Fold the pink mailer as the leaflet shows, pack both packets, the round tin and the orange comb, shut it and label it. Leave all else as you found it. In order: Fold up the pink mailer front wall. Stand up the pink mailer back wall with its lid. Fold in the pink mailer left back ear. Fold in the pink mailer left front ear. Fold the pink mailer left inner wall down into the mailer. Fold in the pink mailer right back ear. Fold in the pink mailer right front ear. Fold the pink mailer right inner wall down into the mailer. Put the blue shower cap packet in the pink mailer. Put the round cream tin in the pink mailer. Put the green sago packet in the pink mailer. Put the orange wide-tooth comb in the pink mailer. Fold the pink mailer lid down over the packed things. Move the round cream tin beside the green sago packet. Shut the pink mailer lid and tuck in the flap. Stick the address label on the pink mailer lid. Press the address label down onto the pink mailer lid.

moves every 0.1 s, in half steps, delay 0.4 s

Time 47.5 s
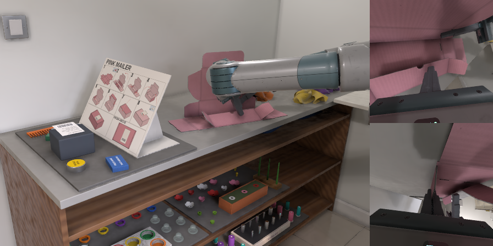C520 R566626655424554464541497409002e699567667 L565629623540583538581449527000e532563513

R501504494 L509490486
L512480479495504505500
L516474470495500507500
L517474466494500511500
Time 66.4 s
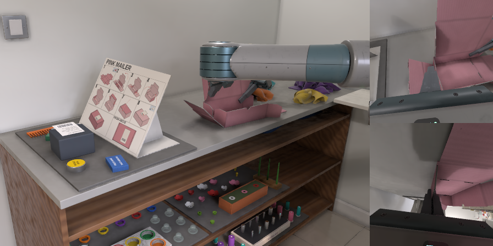C520 R567626659432555453555496416002e692570666 L528603607476570568588487545000e521544480

R501512494 L538486582488476519500
L504494585486476521500
L472500581488478519500
L446502556
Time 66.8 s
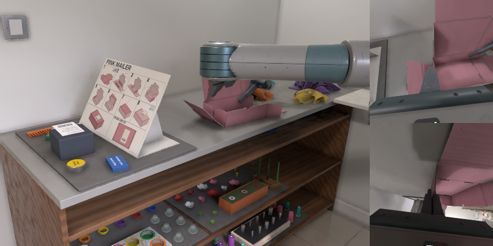C520 R567626659432556453555496417002e692570665 L531602609472570566588490547000e522544485

L435500530499496504500
L431502512504506497500
L433506510508512490500
L437514511511520483500
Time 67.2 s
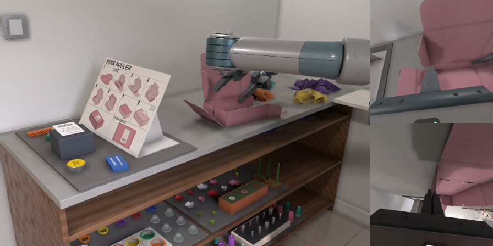C520 R567626659432555452555496417002e692570665 L533601623457571556581503558000e528542508

R501512494500498502500 L439520513514524479500
L442526514516526478500
L443528520514524481500
L450530533513522483500
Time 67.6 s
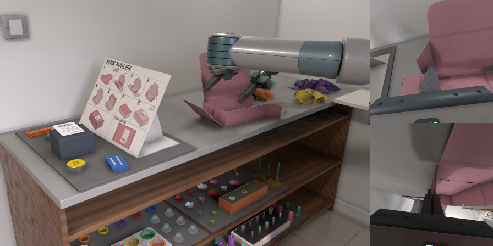C520 R567626659432555452555496416002e692570665 L523602627457571556581503558000e528542509

L462530541511518485500
R503512493 L476522534510512490500
L488512521
hold
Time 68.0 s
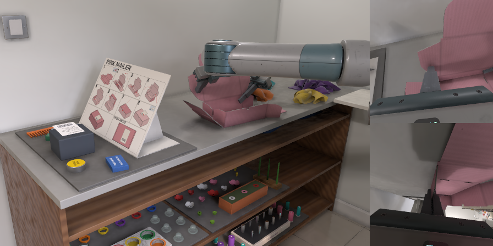C520 R567626659432555453555496416002e692570665 L514606630473570566588490547000e526546502

hold
hold
hold
hold
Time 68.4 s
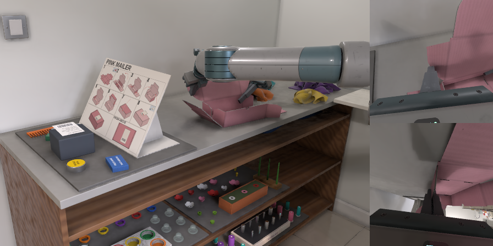C520 R567626659431555453554495416002e692570666 L509610636484568571590482538000e526550503

L500500498
L497500496
hold
hold
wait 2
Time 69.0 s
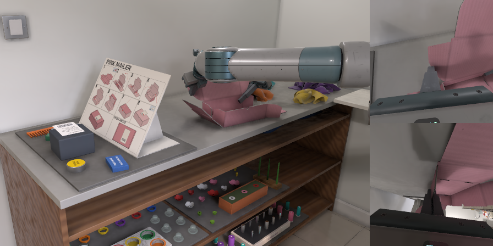C520 R567626659431555453554496416002e693570665 L509610636484568572591481538000e526550504

L505488485498500502500
L510478471
L518472461497498505500
L526474458
L536478460497496505500
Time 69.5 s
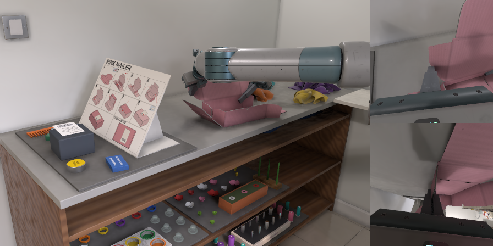C520 R567626659431555453554496416002e693570666 L509610636484568572590481538000e526551503

L542480458
L557486439498498500500e489482455
L565492413497502496500e487488429
L573500391496504493500e485494407
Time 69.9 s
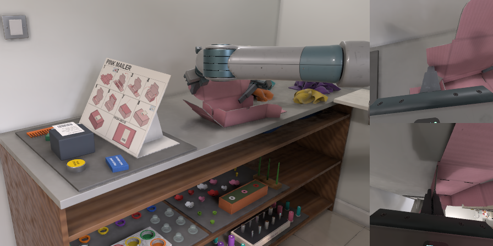C520 R567626659431555452555496416002e693570665 L511606631482568571591483539000e525548499

L570504377496504493500e486500397
L561512371496504493500
L547520365496504493500
L532526362496504493500
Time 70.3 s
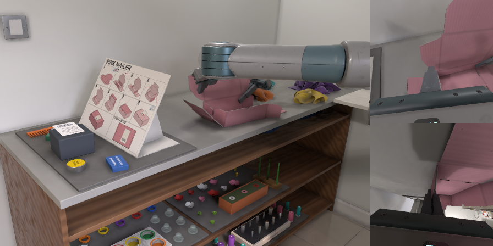C520 R567626659431555452555496417002e693570666 L519604622480569570590485540000e523545491

L518534361494504491500
L495546370494504491500
L470558388494504493500
L443570424496504493500
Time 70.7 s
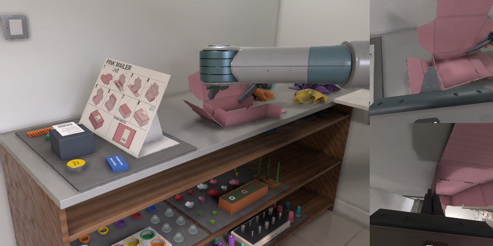C520 R567626659431555452555496417002e692570665 L529605602484571569590482539000e521546473

L429572462496504493500e506510468
L442554488e500502500
L465528497e499500504
Le499498504
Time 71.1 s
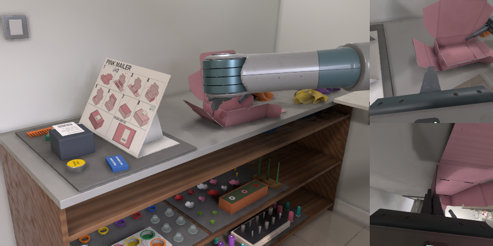C520 R567626659431555452555496417002e692570665 L529611581488573567590479538000e522548453

hold
hold
L500500500
L495500513
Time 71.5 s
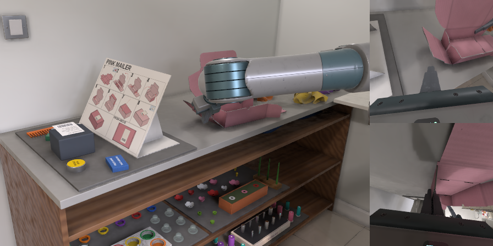C520 R567626659432555452555496417002e692570665 L520621577492574567590477536000e523549450

L485502534
L476502552
L471504565
L481490567495500495500
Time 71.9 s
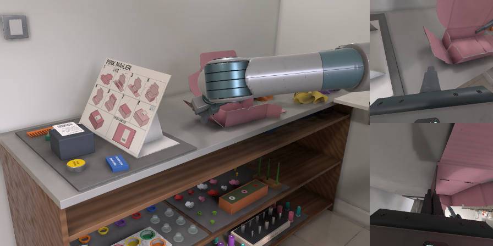C520 R567626659432555452555496417002e692570665 L519621577492574567590477537000e523549449

L505466564489504488500
L532446565483506479500
L550440565478508472500
L556446570475508467500
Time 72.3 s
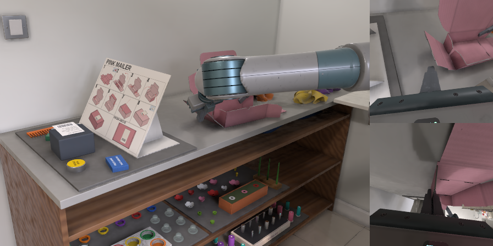C520 R567626659432555452555496417002e692570665 L515622585492574566590477536000e522549456

L552458575474508465500
L545476576471508461510
L537492578471506459509
L534504566470504463514
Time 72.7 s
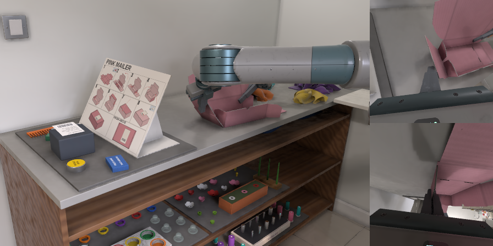C520 R567626659431555453555496416002e692570665 L520615595503581559588470536000e521544469

L535516548468502476500
L533526532470500486521
Re491514496 L529536521472498494500e531502590
L525542513476498495505e529508580
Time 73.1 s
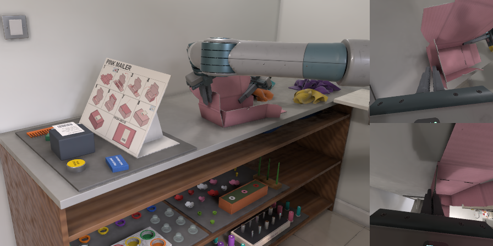C520 R567626659431555453555496416002e693570665 L526611607523586545582458539008e523543490

L520548510478498494500
L520544510481498498496
L523536512483498506500
L519530512483500516500
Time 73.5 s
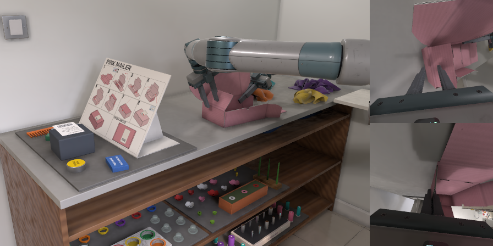C520 R567626659431555452555496416002e692570665 L531615612531590530578457546046e528544508

L514526507481500526500
L507524503478500533497
L502522498477500537500
L500524498477500536497
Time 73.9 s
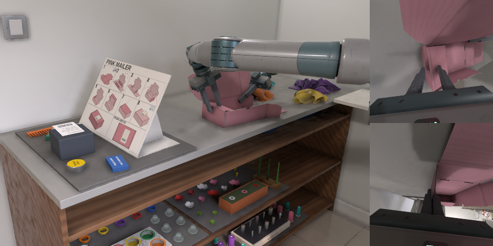C520 R567626659432555453555496416002e692570665 L535621614532592521578462550042e532545517

L497522496477500536500
L497526496477500536497
L495526495477500536500
L495532495477500536506
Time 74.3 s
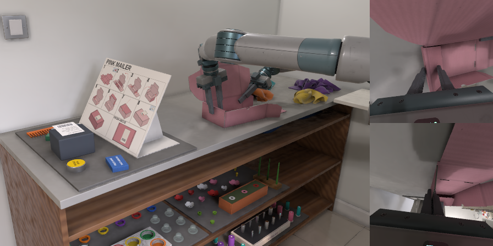C520 R567626658432555452555496417002e692570665 L536624615515598510583482554036e536541525

L492534493477500536500
L492532493482500530507
L495520495488500519500
hold
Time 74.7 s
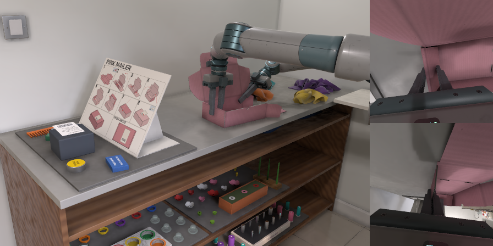C520 R567626658431555452555496416002e692570665 L535627615495600497584506554034e542537534

L497504496498500502497
L497504496
L497504495503500495500
L495504495505500493490
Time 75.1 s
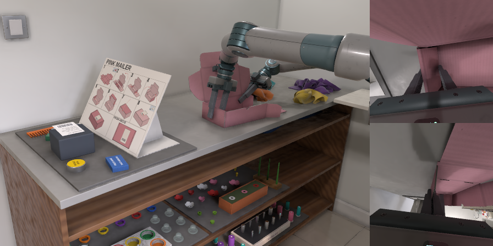C520 R567626658431555452555496417002e692570665 L534631614480597487582523553047e548537542

L492504493506500491490
L492506493506500491490
L490504492506500491500
L492506493505500493490
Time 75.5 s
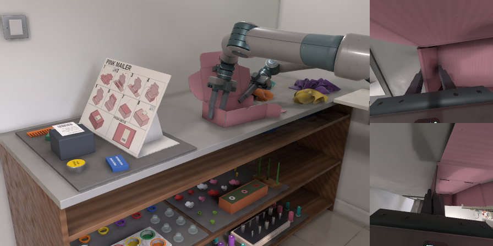C520 R567626659431555452555496417002e692570665 L534631614481597487582523553040e549538542

hold
L497508495500500500497
hold
L497506496500500502490
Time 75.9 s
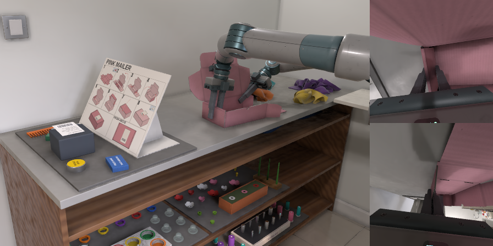C520 R567626659431555452555496416002e692570665 L533631613487599491583515554023e545538539

hold
hold
hold
L499506496497500505495
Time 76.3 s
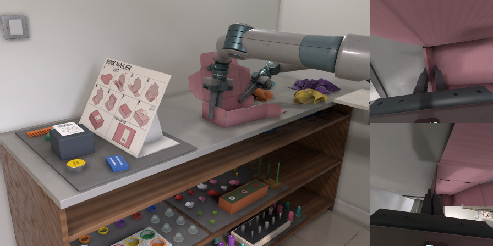C520 R567626659431555452555496417002e692570665 L532631613489599492583513554016e544538537

hold
hold
hold
L499518496
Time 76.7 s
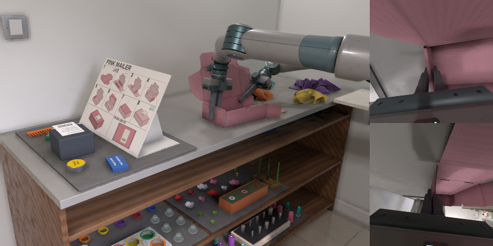C520 R567626659431555452555496417002e692570665 L532631613491599494583511554014e544539536

L497530496
L497544496
L497554496
L497556496
L499550496
Re498510498 L499530494e514508518
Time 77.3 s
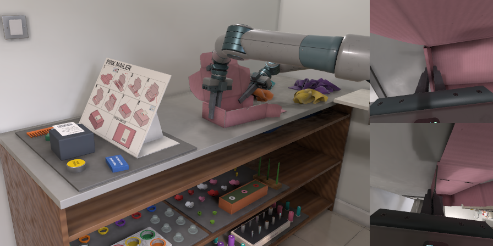C520 R567626659431555452555496417002e692570665 L532631613491599494583511554014e543539536

L499512494
L499508494
L501508494493500508514
hold
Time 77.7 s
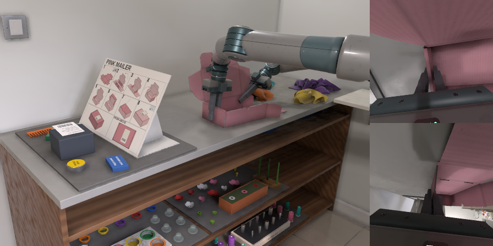C520 R567626659431555453555497416002e692570665 L532633613491600495583510554015e543541536

hold
L500496498
L500488498498500500500
L500458498503500493500
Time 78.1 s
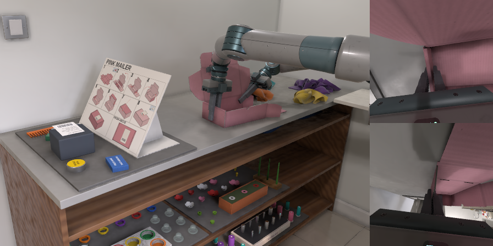C520 R567626659431555452555496416002e692570665 L532633613491599495583510554016e543539536

L502420502507500486500
L505390503513500483500
L507382503514500481500
L504412501
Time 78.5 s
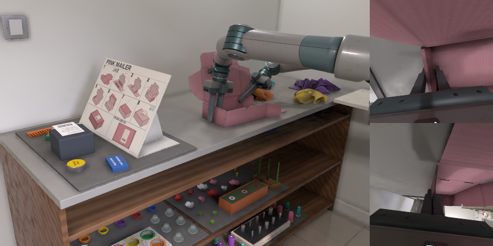C520 R567626659431555452555496417002e693570665 L533634613488599492583514554028e545539538

hold
L502482500
hold
hold
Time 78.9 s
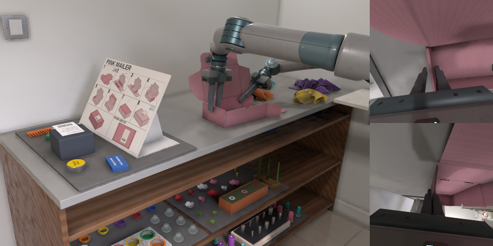C520 R567626659431555452555496417002e692570665 L533620614496600498584505555028e541532532

L500500498500500500472
L500500498
hold
hold
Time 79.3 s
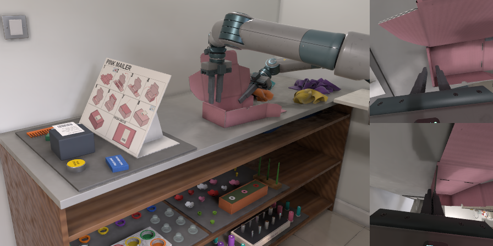C520 R567626659431555452555496417002e692570665 L534614614500600500584501555028e540529530

L500502498
L500516498
L500532498
L499546496
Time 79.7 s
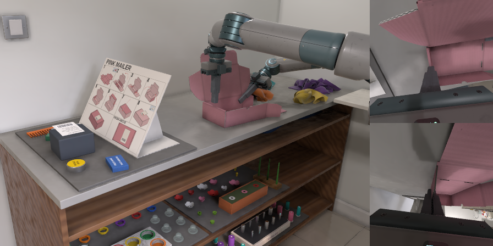C520 R567626659431555452555496417002e692570665 L533613614500600500584501555000e540529531

L499550496
L502538498
hold
hold
L499536496
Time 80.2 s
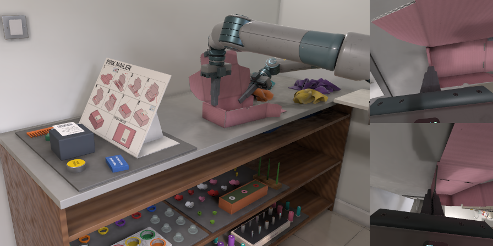C520 R567626659431555452555496417002e692570665 L533617614500600500584501555000e540532531

hold
L499536496500500498500
hold
hold
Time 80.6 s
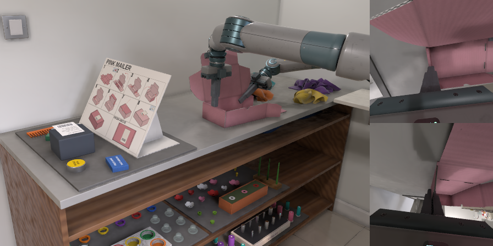C520 R567626658431555453555497417002e692571665 L534618614499600500584501555000e540533531

L499508494
L498486492500500498532
L498480492
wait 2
L501496496
